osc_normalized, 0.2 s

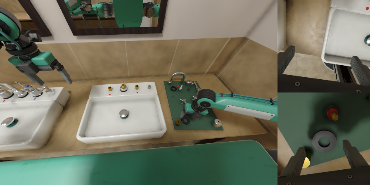R 366 -349 59, 0 0 -100, -26 -97 0, 73. L 447 332 351, 0 1 -100, 0 -100 -1, 110. Base. Camera 131 -6 629, 63 -5 -77, -8 -100 0

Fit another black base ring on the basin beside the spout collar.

[-0.001, -0.001, -0.018, 0.000, 0.000, 0.000, -0.32, 0.000, 0.000, 0.000, 0.000, 0.000, 0.000, -1.00, 0.000, 0.000, 0.000]
